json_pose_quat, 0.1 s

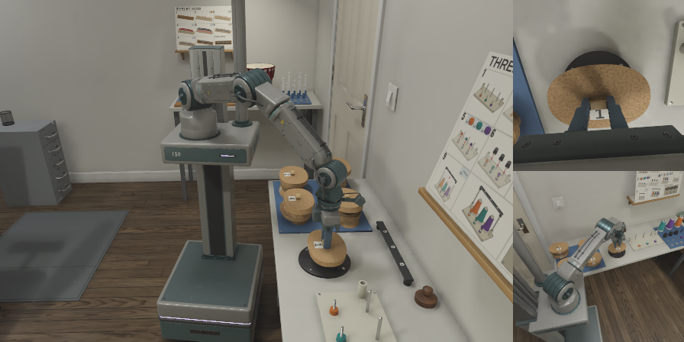R 497 491 66, 0 0 -100, 99 13 0, 27. Base. Camera 1455 406 740, -90 -12 -42, -12 99 -2
{"arm": {"position": [0.497, 0.491, 0.066], "rotation": [0.000, 0.658, 0.753, -0.002], "gripper": 0.027}, "base": [0.000, 0.000, 0.000]}

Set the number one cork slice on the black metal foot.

{"arm": {"position": [0.497, 0.490, 0.061], "gripper": 0.017}}
